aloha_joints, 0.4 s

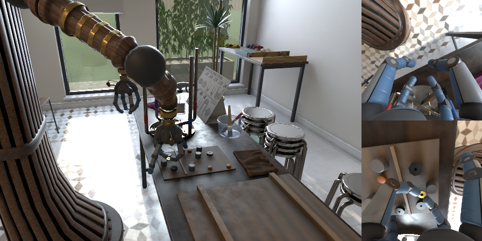R joints 44 67 -128 100 56 -61 -55, 532 -168 27, 0 0 -100, -63 78 0, 15, tips 0 -17 162, 126 0 172, 1 18 162, -132 0 169. L joints 79 67 -132 127 44 -75 -11, 392 293 109, 0 0 -100, -27 96 0, 52, tips 0 36 179, 36 0 179, 0 -35 179, -36 0 179. Torso joints 500. Base. Camera 301 -1199 685, 24 88 -40, 96 -26 1
[1.384, 1.170, -2.309, 2.224, 0.773, -1.310, -0.192, 0.27, 0.000, 0.036, 0.179, 0.036, 0.000, 0.179, 0.000, -0.035, 0.179, -0.036, 0.000, 0.179, 0.762, 1.174, -2.228, 1.751, 0.982, -1.060, -0.965, 0.08, 0.000, -0.017, 0.162, 0.126, 0.000, 0.172, 0.001, 0.018, 0.162, -0.132, 0.000, 0.169, 0.500, 0.000, 0.000, 0.000]

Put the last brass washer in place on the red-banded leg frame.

[1.385, 1.170, -2.310, 2.224, 0.773, -1.310, -0.192, 0.27, 0.000, 0.036, 0.179, 0.036, 0.000, 0.179, 0.000, -0.036, 0.179, -0.035, 0.000, 0.179, 0.771, 1.201, -2.210, 1.793, 1.002, -1.088, -0.959, 0.00, 0.000, -0.015, 0.161, 0.122, 0.000, 0.174, 0.000, 0.013, 0.160, -0.127, 0.000, 0.172, 0.500, 0.000, 0.000, 0.000]
